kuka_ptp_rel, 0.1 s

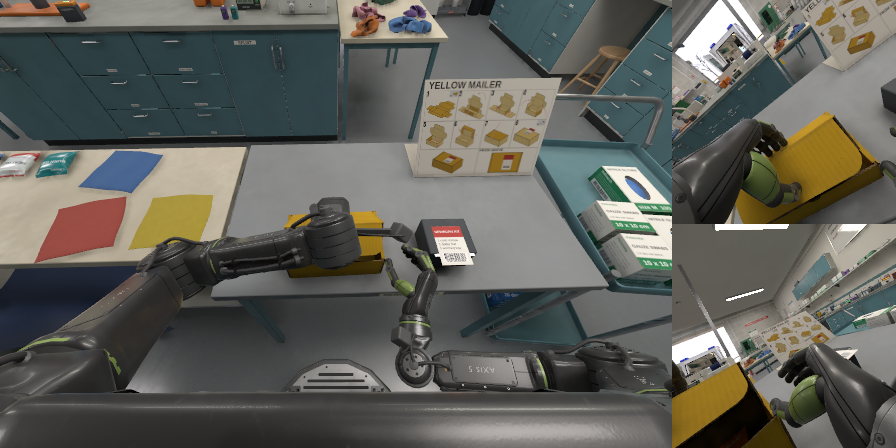R joints 19 43 -90 116 -74 -95 170, 375 -145 913, 89 40 -20, 45 -80 39, 32, tips 14 23 124, 21 70 125, 4 69 125, -13 70 122, -27 72 110. L joints 49 13 -72 122 8 -112 77, 409 -6 965, 15 1 -99, -99 -5 -15, 58, tips 15 -12 124, 21 -84 125, 4 -85 125, -12 -82 121, -28 -84 110. Torso joints 471. Base. Head 0 54. Camera 95 -1 1430, 59 0 -81, 0 -100 0

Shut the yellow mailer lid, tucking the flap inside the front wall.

R: PTP_REL {A1 -0.11, A2 2.64, A3 -0.28, A4 1.30, A5 -0.19, A6 0.63, A7 -1.29}
R: GRIP(34.8)
L: PTP_REL {A1 -0.34, A2 0.23, A3 -3.01, A4 0.19, A5 -4.72, A6 0.38, A7 1.17}
L: GRIP(38.3)
L: SET_thumb({thumb_x -0.1, thumb_y -1.7, thumb_z -0.1})
L: SET_middle({middle_x 0.0, middle_y 1.5, middle_z -0.6})
L: SET_ring({ring_x 0.0, ring_y 1.1, ring_z 0.0})
L: SET_little({little_x 0.0, little_y 1.6, little_z 0.0})
